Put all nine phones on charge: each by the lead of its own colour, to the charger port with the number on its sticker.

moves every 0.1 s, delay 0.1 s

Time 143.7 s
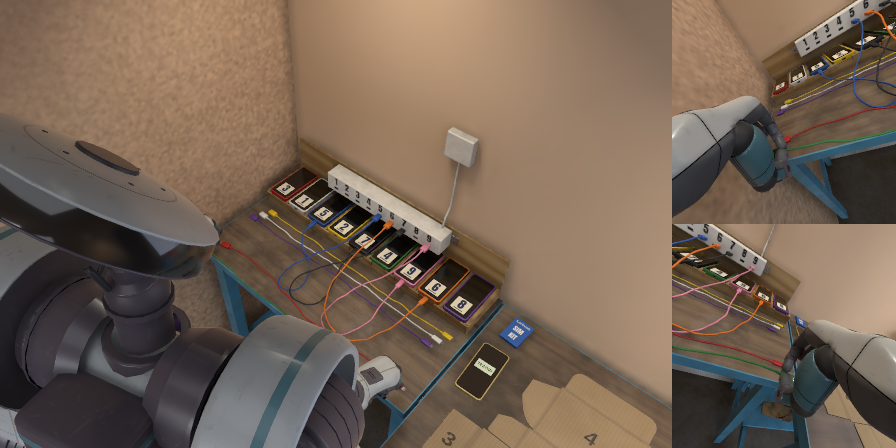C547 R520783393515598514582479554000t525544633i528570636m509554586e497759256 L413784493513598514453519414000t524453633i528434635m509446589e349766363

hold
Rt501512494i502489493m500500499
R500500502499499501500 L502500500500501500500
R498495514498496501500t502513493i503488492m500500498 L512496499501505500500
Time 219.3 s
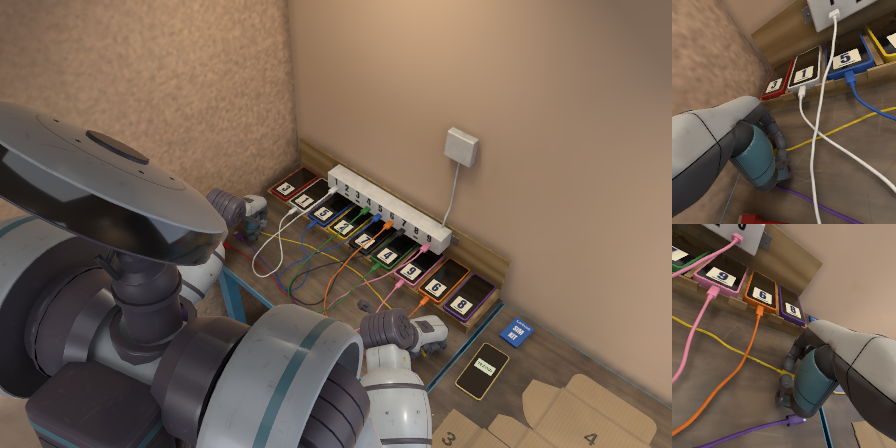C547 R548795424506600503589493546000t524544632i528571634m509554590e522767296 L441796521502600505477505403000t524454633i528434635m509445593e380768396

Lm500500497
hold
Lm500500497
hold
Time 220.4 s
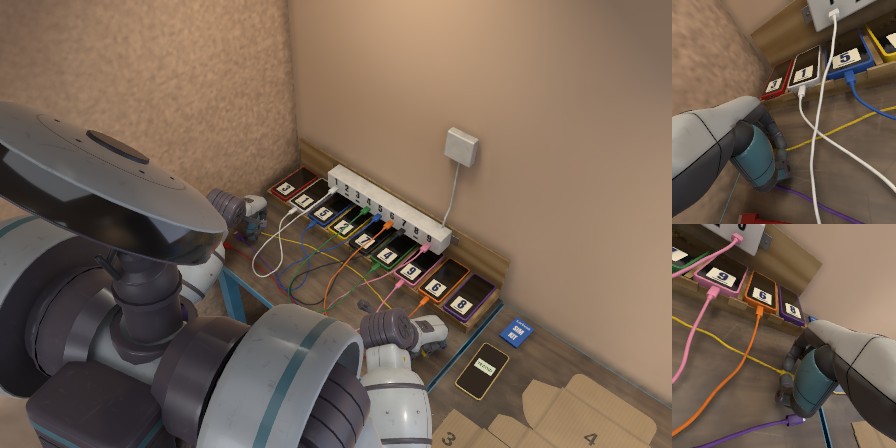C547 R548794424506600503589493546000t524544632i528571635m509554590e522767296 L441796521502600505477505403000t524453632i528434635m509445589e380768396

R487489489501498499500t500503499i500496499m500500498 L490487487502503499500
R478489478502498498500e495496476 L481488477502506498500
R471489470503498497500t501505499i501495498e492494465 L473488469503508498500
R466490466503497496500e489492460 L469489465503509497500m500500499e457499465
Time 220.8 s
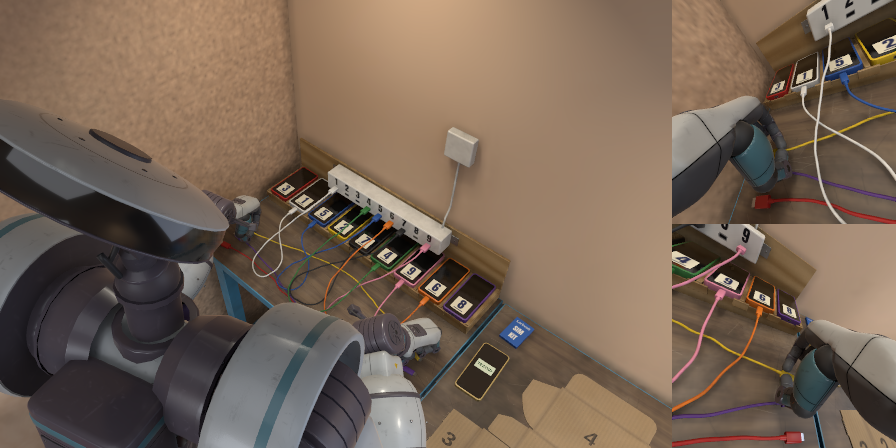C547 R542790418508600506587490548000t524544632i527570635m509554588e521766290 L436791515504600507472508404000t524453632i528434635m509445589e374768392

R465490465503497496500t501507498i501494497m500500499e487490459 L468490464503510497500
R466491466502496497500e487488459 L468490464503510497500
R467491467502496497500e488486460 L469491464503510497500
R470492470502497497500t501508496i502492496m500501499e489486465 L472491468503508497500
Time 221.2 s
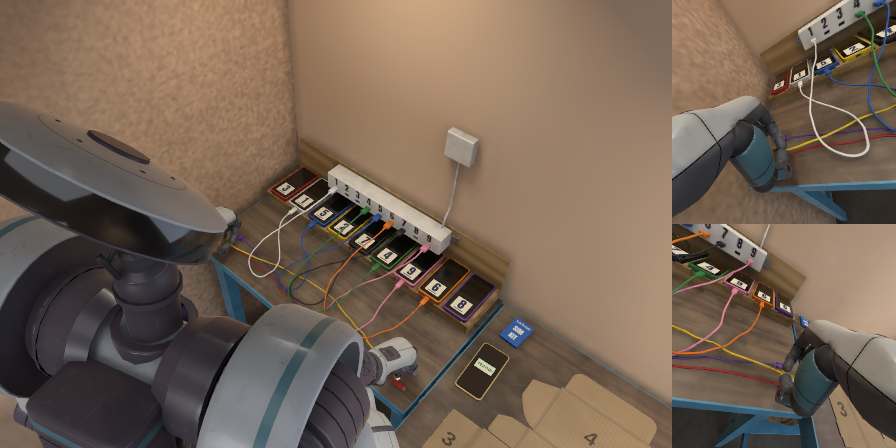C547 R527785403513599511584483552000t524545633i527570635m509554587e516762273 L423786500509599512459515410000t524453632i528434635m509445588e354766377

R475495476502498498500e491488472 L477494475502507498500
R484497485501499499500 L486496484501505499500
R494499494t501509495i501491495m500500499 L494499494
R499501499 L499501499
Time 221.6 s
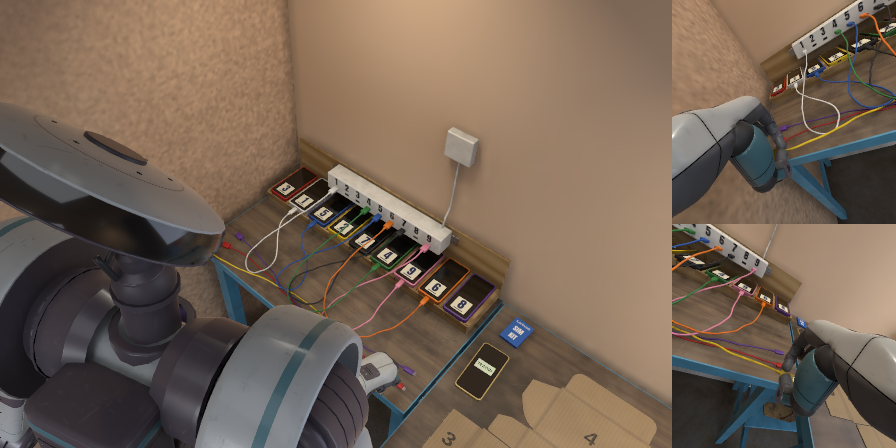C547 R518783394515598514582480553000t525545633i528570635m509555587e512757261 L415783490513598515452519414000t524453632i528434635m509445588e339761366

Rt501510495i501490494m500500499
Lm500500499
Rt501512494i502489494m500500499 Lm500500498
hold
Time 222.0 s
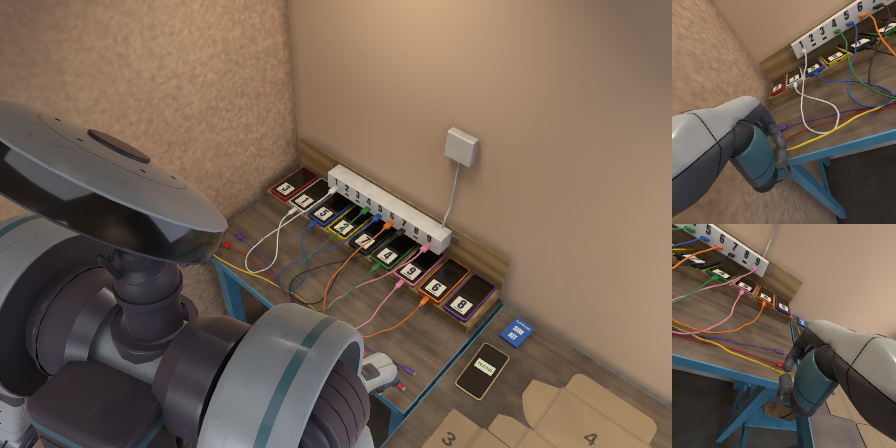C547 R518783395515598514582480553000t525545633i527570635m509555586e512757260 L415783490512598514452519414000t524453632i528434635m509445587e339761365

Ri502488493m500500499
Rt502513494i503487493m500500499
R499497507500497500500 L502498503501501499500
R498492520499493500500t502514493i503486492m500500499 L505493509502502498500
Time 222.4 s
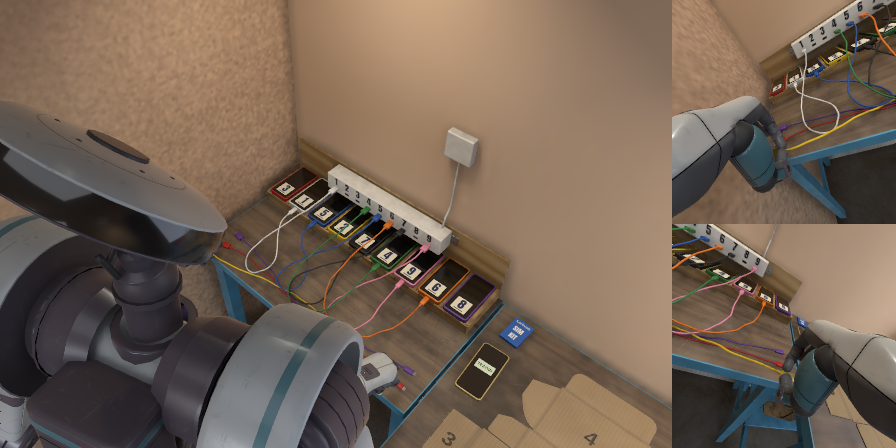C547 R518783395515598514582480554000t525545633i528570636m509555584e512757260 L415783490513598514452519414000t524453632i528434635m509445586e339761365

R496486535498489500500 L509488515504504497500
R495482546497485501500t501515492i501485491m500500499e522517551 L512485520505505496500
R494480551496483501500e526515558 L512486519505505495500
R494479552497483501500t502516491i501484490m500500499e525512561 L510488516505505496500
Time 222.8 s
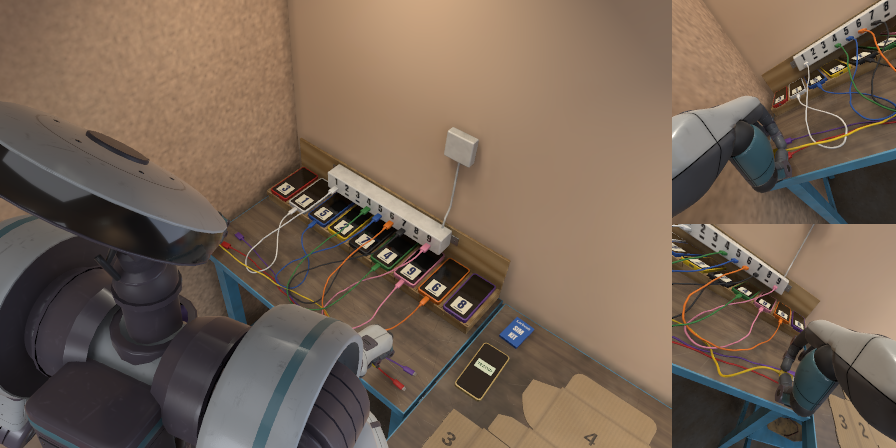C547 R516777410513598512571482568000t525545633i530570636m509555583e518762274 L419778497518596519448526419000t524453632i528434635m509445586e338760371

R493480550497482501500 L506492510m500500499
R491484547497481501500 L502498503501501499500
R490487544498481501500t503517491i504483489m500500499
R488491540499481501500
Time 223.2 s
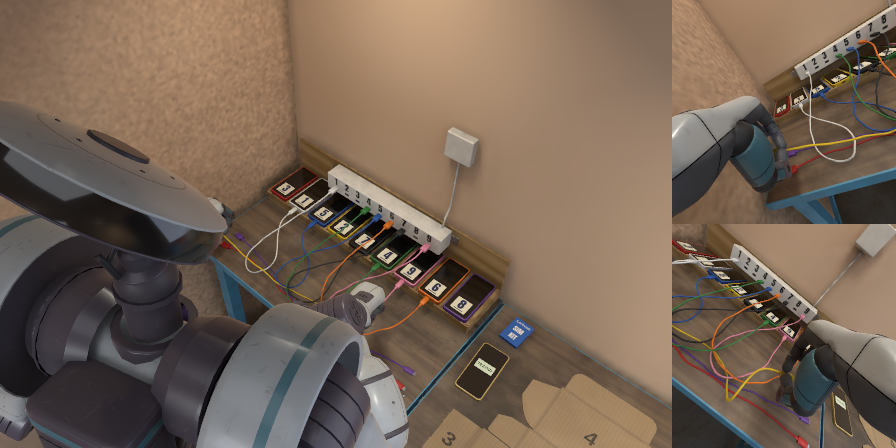C547 R513769431510599510551486585000t524545633i527570636m509555583e528766300 L421775501521595522446530422000t524453632i528434635m509445585e338759375

R488495536499480501500t503518490i504482488m500500498
R488497534499480501500
R487499532499481502500t503519489i504481487
R486500531499481502500
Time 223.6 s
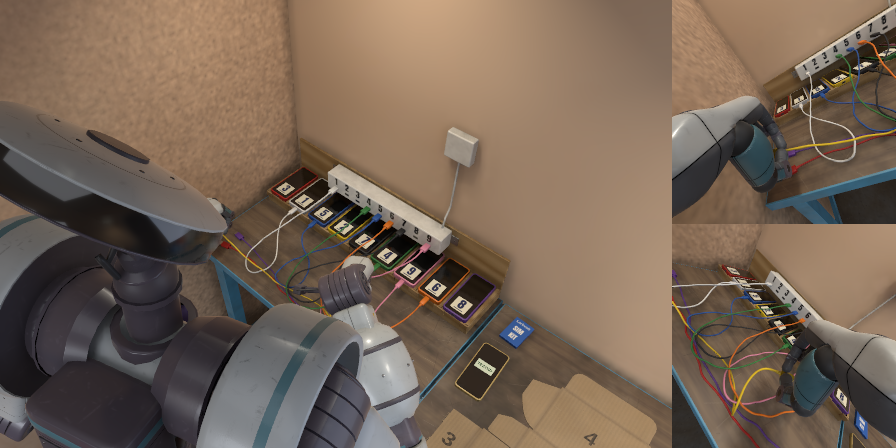C547 R507767446508599510525489596000t524546633i527570636m509555581e536764316 L421775501521595522446531422000t524453632i528434635m509445585e338759375

R486500531499481501500t504520488i504480486m500501499
R487500531499480501500
R486501531499480501500
R487501531499481502500t504521487i505479485
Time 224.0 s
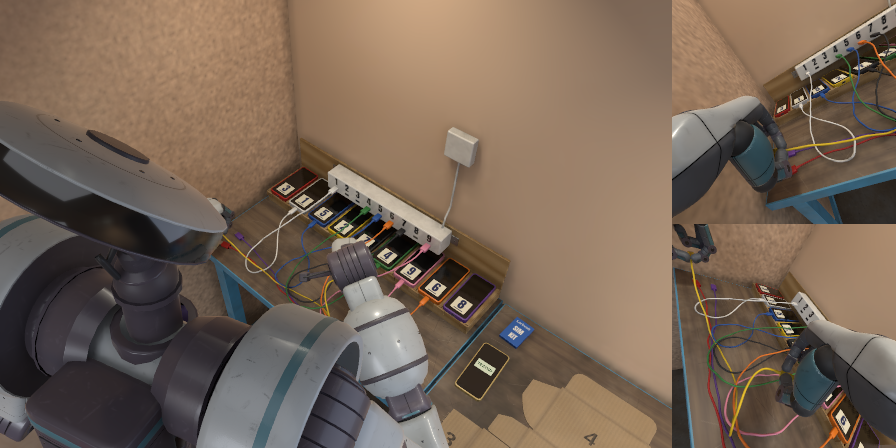C547 R502767459505600508497492600000t524545633i528570636m509556580e542760330 L421775501521595522446531422000t524453632i528434635m509445585e338759375

R486500531499481502500
R486500530499481501500
R486500530499481501500
R486501531499481501500
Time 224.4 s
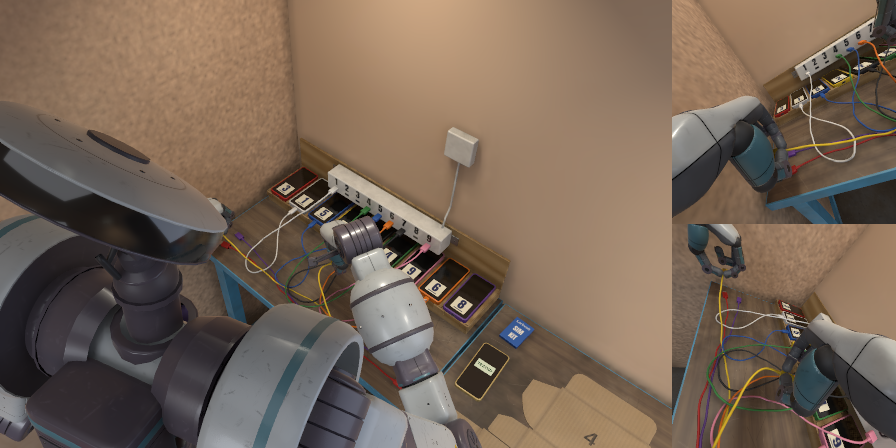C547 R496767472503600507469495595000t524545633i527570636m509556580e547755345 L421775501521595522446531422000t524453632i528434635m509445585e338759375

R486501531499481502500
R486501531499481502500
R487502531499481501500
R487505532498481501500
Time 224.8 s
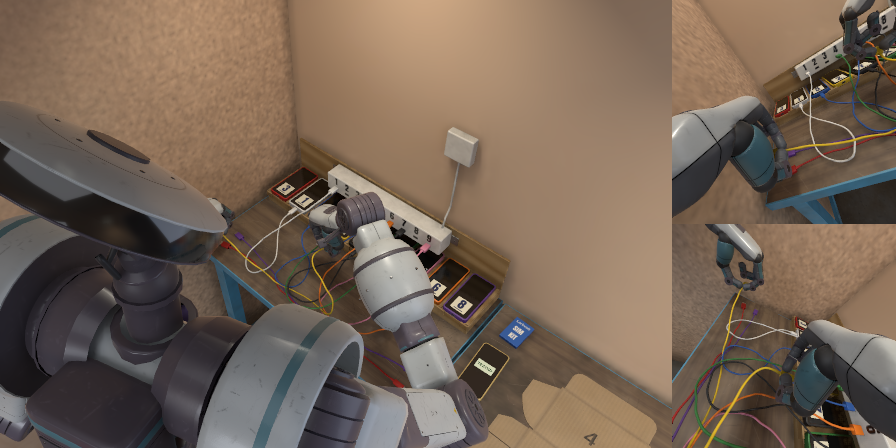C547 R490768485501600505444497583000t524545633i527570636m509556580e548749360 L421775501521595522446531422000t524453632i528434635m509445585e338759375

R491512531497483503500
R498523530496486505500
R505532525495491506500
R509535519494497507500
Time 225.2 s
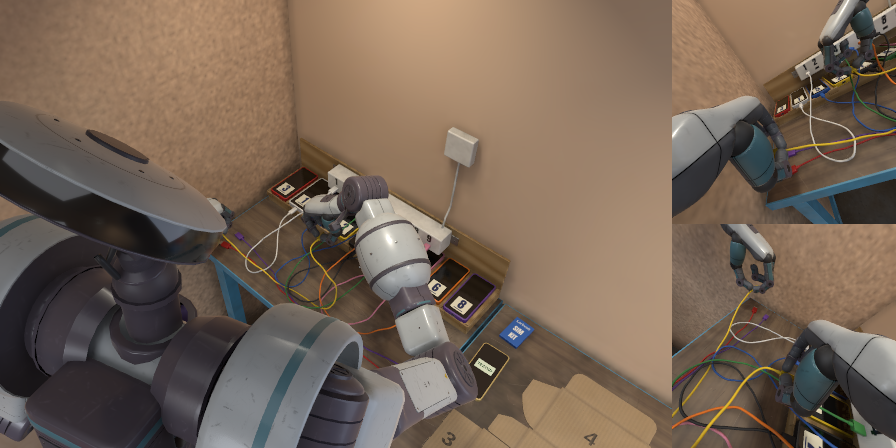C547 R488775497496600498427498568000t524545633i527570636m509556580e545742376 L421775501521595522446531422000t524453632i528434635m509445585e338759375

R512530514495500505500
R511520510498500503500t503524486i505477485m500500499
R507509507
R503503503
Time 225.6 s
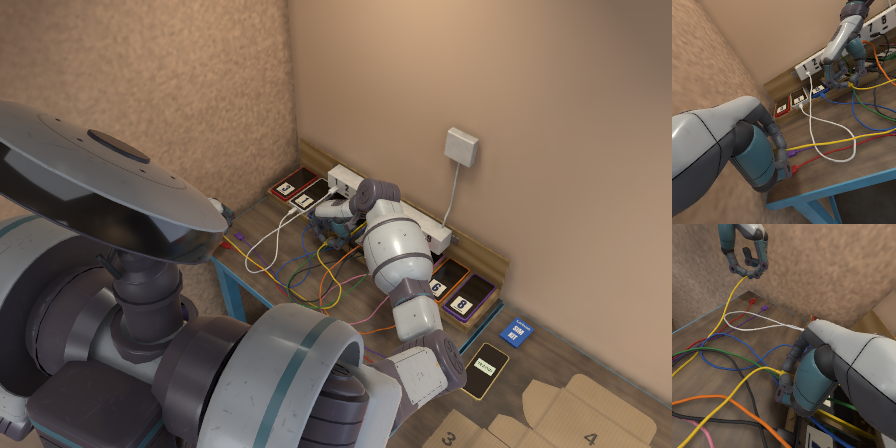C547 R492786503490599492426498567000t524545634i527570636m509556579e540741382 L421775501521595522446531422000t524453632i528434635m509445585e338759375

hold
Rt504524485i505476484
hold
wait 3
R501499502
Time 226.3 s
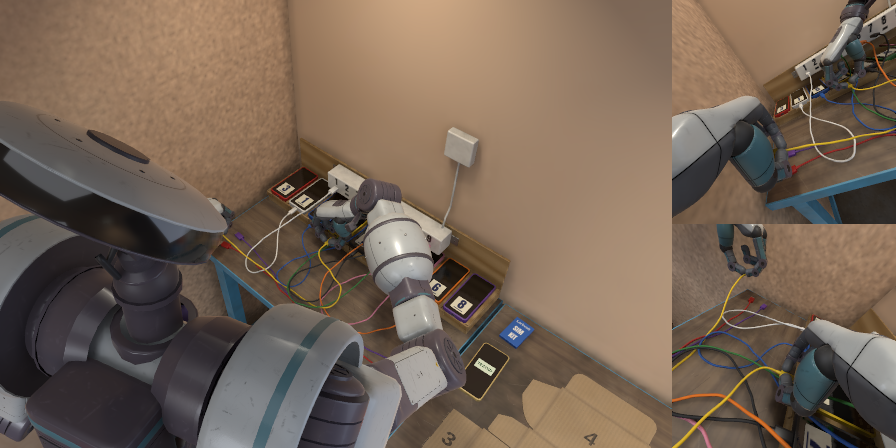C547 R493786503490599493426497567000t524545634i527570637m509556579e540740383 L421775501522595522446531422000t524453632i528434635m509445585e338759375

R502499504
R503499504
R503500503
R503500501
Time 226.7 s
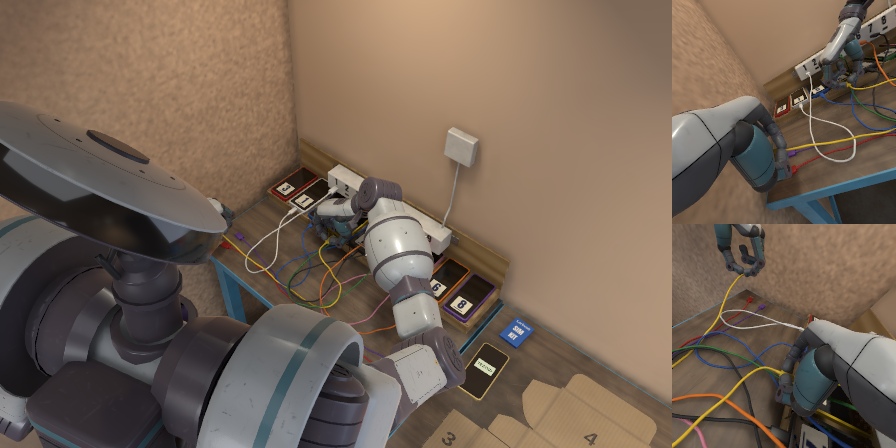C547 R493786505490599493426497567000t524545634i527570637m509556579e540740384 L421775501522595522446531422000t524453632i528434635m509445585e338759375

R502499500
R501499501
R500500502
R500502503
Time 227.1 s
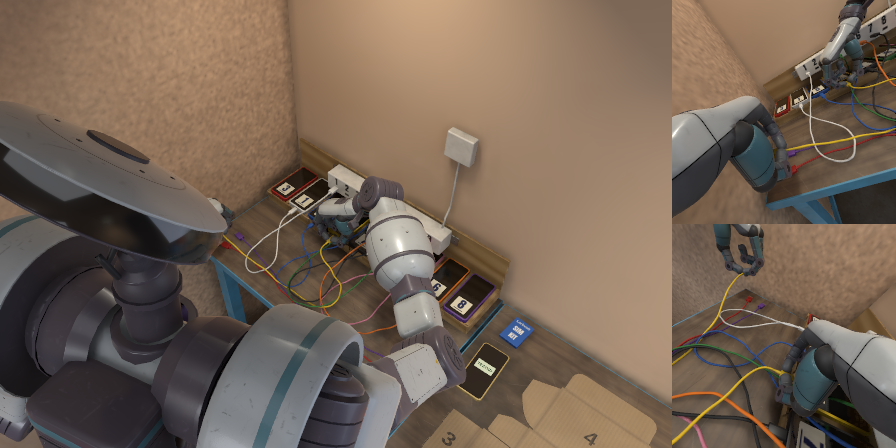C547 R494786505490599493426497567000t524545634i527570637m509556579e540739384 L421775501522595522446531422000t524453632i528434635m509445585e338759375

R500502503
R501500501
R502500500
R503499500
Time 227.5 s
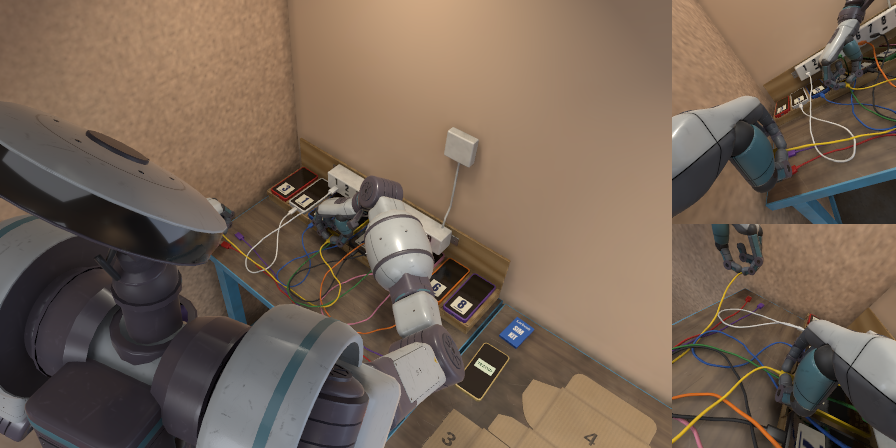C547 R494786506490599493426497567000t524545634i527570637m509556579e540739384 L421775501522595522446531422000t524453632i528434635m509445585e338759375

R503498500
R503499501
R502500503
R502501504
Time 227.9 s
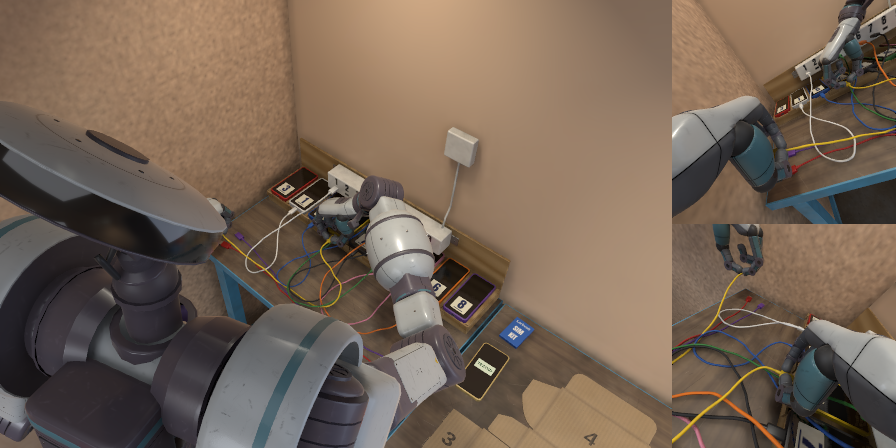C547 R494786505490599493426498567000t524545634i527570637m509556579e540739384 L421775501522595522446531422000t524453632i528434635m509445585e338759375

R503501505
R504501505
R506500506
R508500507
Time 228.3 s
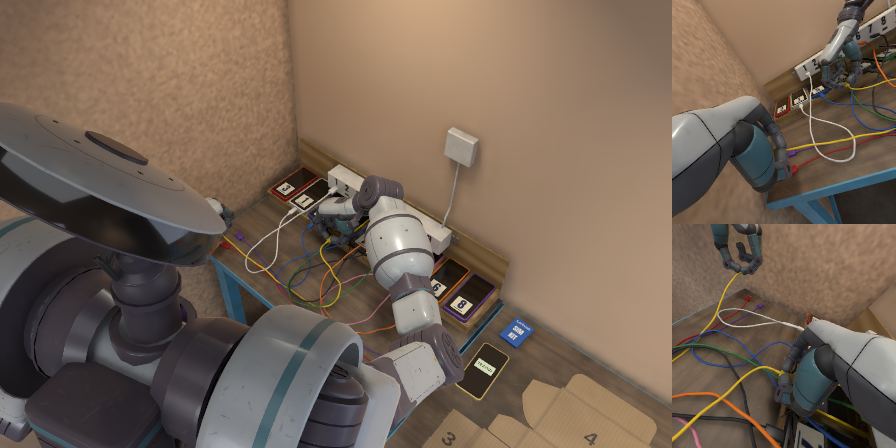C547 R494786506490599493426497567000t525545634i527570637m509556579e539739385 L421775501522595522446531422000t524453632i528434635m509445585e338759375

R508500507
R508500506
hold
hold
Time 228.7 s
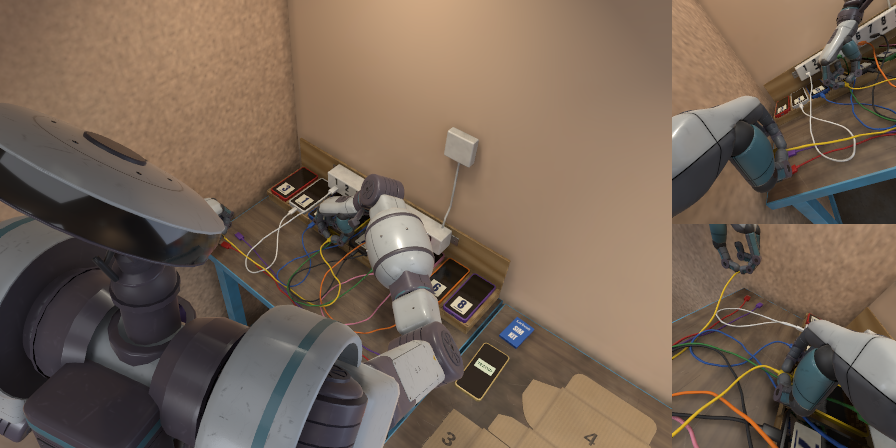C547 R495786507490599493426498567000t527545634i527570637m509556579e539738386 L421775500522595523446531422000t524453632i528434635m509445585e338759375

hold
R503500501
R500500497
R496500494
R493500492
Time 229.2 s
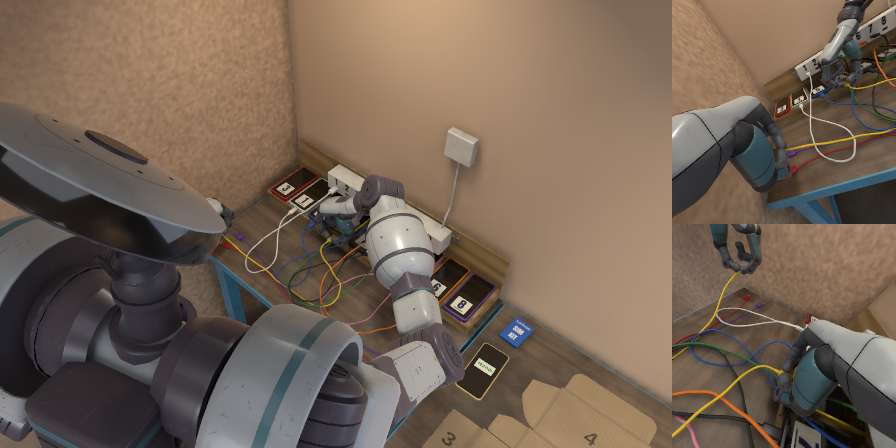C547 R495786506490599493426497567000t527545634i527570637m509556579e540739385 L421775501522595522446531422000t524453632i528434635m509445585e338759375

R494500493
hold
hold
hold
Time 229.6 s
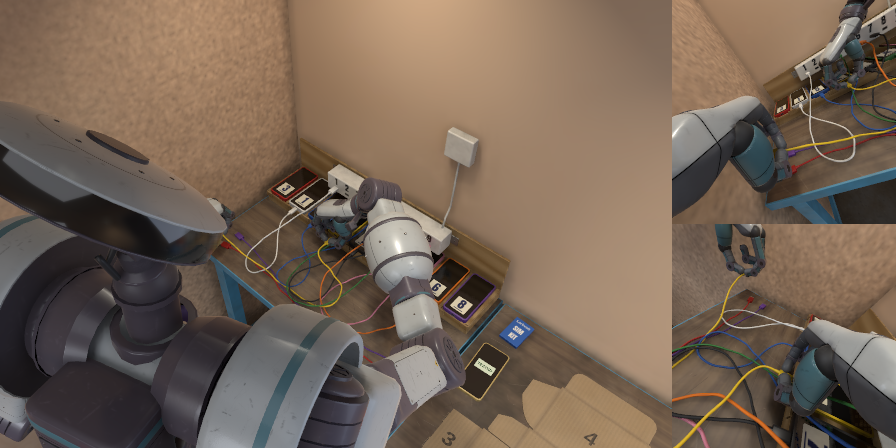C547 R493786504490599493426498567000t527545634i527570637m509556579e540740383 L421775501522595522446531422000t524453632i528434635m509445585e338759375

hold
hold
hold
R501499501
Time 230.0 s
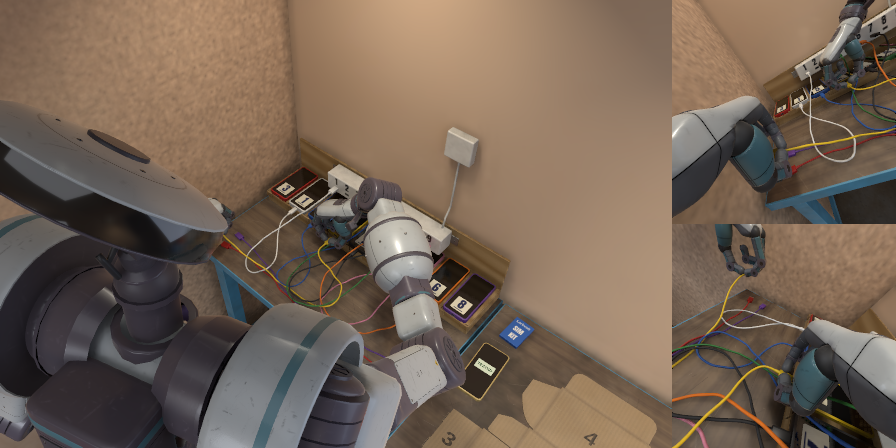C547 R493786504490599493426498567000t527545634i527570637m509556579e540740383 L421775501522595522446531422000t524453632i528434635m509445585e338759375

R503500503
R503500503
R503500502
R503499501
